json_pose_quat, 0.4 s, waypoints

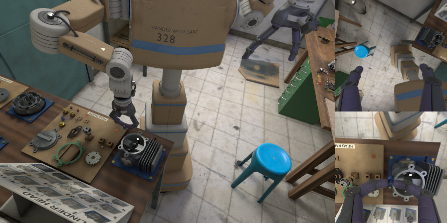R 330 -225 123, 0 0 -100, 45 90 0, 9, tips 0 -14 130, 0 11 131. L 345 220 485, 0 0 -100, 0 -100 0, 126, tips 0 75 146, 0 -74 147. Base. Camera 841 -165 790, -66 14 -74, 9 99 10
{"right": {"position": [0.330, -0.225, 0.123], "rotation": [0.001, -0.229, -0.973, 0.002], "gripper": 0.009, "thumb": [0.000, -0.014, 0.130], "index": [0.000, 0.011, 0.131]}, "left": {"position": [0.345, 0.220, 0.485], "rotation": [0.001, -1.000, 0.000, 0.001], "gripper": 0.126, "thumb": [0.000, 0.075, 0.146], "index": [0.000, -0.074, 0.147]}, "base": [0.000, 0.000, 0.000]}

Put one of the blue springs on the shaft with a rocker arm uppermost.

{"right": {"position": [0.361, -0.171, 0.125], "rotation": [0.000, -0.229, -0.974, -0.001], "gripper": 0.000, "thumb": [0.000, -0.006, 0.126], "index": [0.000, -0.001, 0.124]}, "left": {"position": [0.345, 0.221, 0.485], "rotation": [0.001, -1.000, 0.000, 0.002]}}
